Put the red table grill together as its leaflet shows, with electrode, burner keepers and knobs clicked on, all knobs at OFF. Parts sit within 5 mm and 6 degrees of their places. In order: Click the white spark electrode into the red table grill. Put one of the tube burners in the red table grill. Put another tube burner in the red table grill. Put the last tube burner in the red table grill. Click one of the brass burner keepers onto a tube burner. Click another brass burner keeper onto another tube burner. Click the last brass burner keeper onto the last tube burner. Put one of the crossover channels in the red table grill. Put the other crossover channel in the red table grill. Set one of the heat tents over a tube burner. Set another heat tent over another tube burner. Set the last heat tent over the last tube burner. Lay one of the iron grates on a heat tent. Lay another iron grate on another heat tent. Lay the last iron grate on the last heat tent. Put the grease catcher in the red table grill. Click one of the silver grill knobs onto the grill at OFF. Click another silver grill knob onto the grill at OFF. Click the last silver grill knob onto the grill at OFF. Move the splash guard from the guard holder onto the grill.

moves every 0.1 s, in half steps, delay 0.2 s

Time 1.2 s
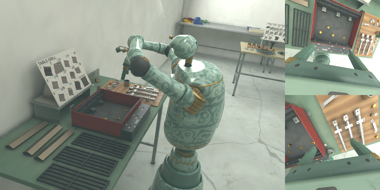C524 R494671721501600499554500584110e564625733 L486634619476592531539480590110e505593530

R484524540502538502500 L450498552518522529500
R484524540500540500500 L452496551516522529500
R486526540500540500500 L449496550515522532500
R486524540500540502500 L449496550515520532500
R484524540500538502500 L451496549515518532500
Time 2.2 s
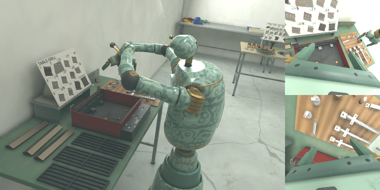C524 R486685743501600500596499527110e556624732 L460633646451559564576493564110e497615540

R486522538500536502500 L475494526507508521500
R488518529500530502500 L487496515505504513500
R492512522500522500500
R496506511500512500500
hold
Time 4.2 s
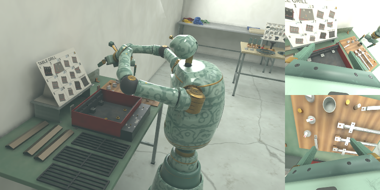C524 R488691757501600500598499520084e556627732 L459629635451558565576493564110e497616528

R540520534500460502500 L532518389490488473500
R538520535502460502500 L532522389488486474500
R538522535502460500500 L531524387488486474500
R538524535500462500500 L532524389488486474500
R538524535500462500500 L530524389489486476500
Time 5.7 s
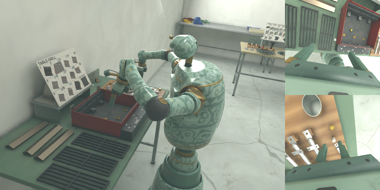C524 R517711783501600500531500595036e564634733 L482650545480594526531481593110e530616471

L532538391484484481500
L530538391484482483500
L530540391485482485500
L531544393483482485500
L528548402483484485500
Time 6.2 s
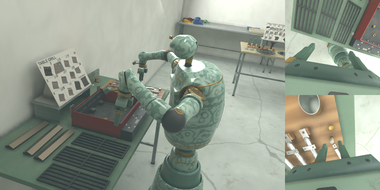C524 R518711784501600500530500595036e564634733 L489658520490599513515489598110e546622462

L524550413485486487500
L517546437490490490500
L511536463493494495500
L505520485
hold
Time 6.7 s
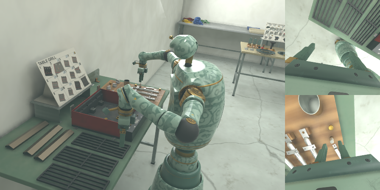C524 R518711784501600500530500595036e564634733 L494670499500600501502499600110e555627459

hold
hold
R502514498
R499528496
R499538496
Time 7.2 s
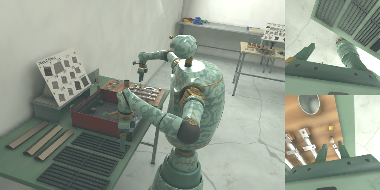C524 R518712784501600500531500595036e564634733 L495672497500600500502500600110e555627459

R500540498
R500534498
R500526500
R500514500
R500504500500498500500
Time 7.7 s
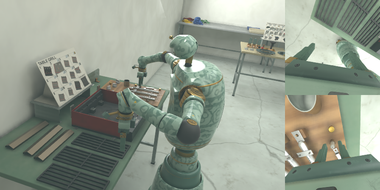C524 R518722783501600500531500595036e559637732 L495672498500600500502500600110e555627459

hold
R500498500500500500464
hold
hold
hold
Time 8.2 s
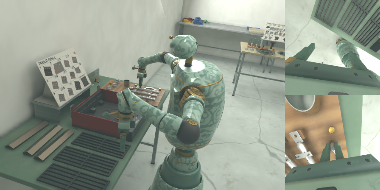C524 R518722783501600500530500595012e559637732 L495672498500600500502500600110e555627459

R502496500
R502482500
R500462498
R498444492
R495436478
R485434450498500500500
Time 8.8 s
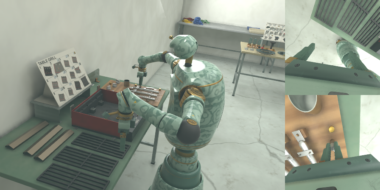C524 R517715782501600500530500595012e563635733 L495672498500600500502500600110e555627459

R476436423
R470446408
R466458399
R463466393
R463472391
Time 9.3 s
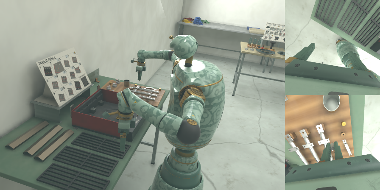C524 R511700763500600500530500595012e575633734 L495672498500600500502500600110e555627459

R465478391
R464482389
R464486389
R462488387
R462490387
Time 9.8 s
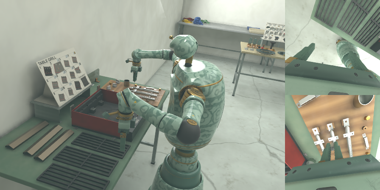C524 R500695736500600500530500595012e572632734 L495672498500600500502500600110e555627459

R464492387500500498500
R464494389e435488491
R464496389e432484486
R462496389
R464500389
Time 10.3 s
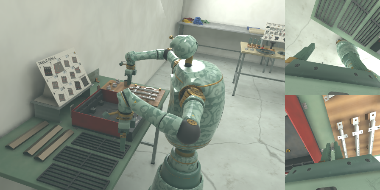C524 R491693710501600501530499595012e556630732 L495672498500600500502500600110e555627459

R462502389
R463504391
R463506391
R465508391
R465512391
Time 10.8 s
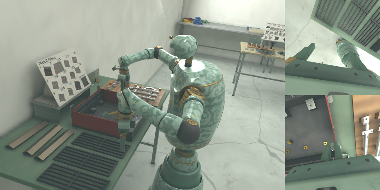C524 R481693681501600501530499595012e534627723 L495672498500600500502500600110e555627459

R465516391
R463520393
R463524393e430500419
R463528395e437508417
R466536399
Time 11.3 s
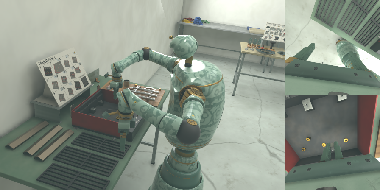C524 R470699650502600501530499595012e513627704 L495672498500600500502500600110e555627459

R468550409
R473558422
R481554451
R491542477
R497522495
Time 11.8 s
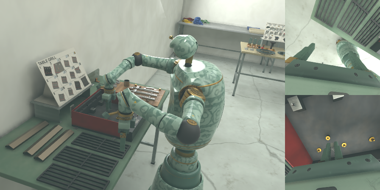C524 R463710629502600501530499595012e502635684 L495672497500600500502500600110e555627459

hold
R500500502
hold
hold
hold
R500498502
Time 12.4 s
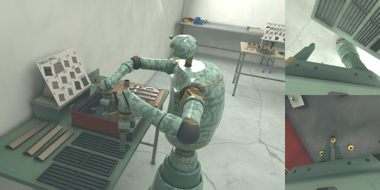C524 R462714627501600500530499595012e502637683 L495672498500600500502500600110e555627459

R501498504
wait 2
R500500500
hold
R500504500
R498510502
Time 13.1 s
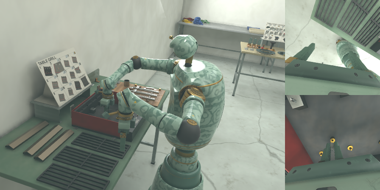C524 R462714628501600500530499595012e502637683 L495672497500600500502500600110e555627459

R497516505
R498518502
R500520500
R500520500
R502520500
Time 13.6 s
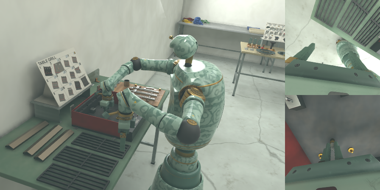C524 R461719628501600501530499595012e502640682 L495672498500600500502500600110e555627459

R502518500
R502520502
hold
R502514500
R502506500
R502498500
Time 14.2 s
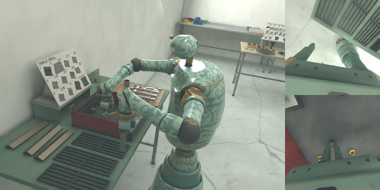C524 R461720628500600500530500595012e502641682 L495672497500600500502500600110e555627459

R502492500
R502490500
hold
hold
R502488500500500500518
hold
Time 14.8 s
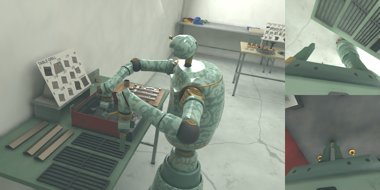C524 R461720628501600500530499595012e502641682 L495672498500600500502500600110e555627459

hold
hold
R500492502
R502474500
R503452505
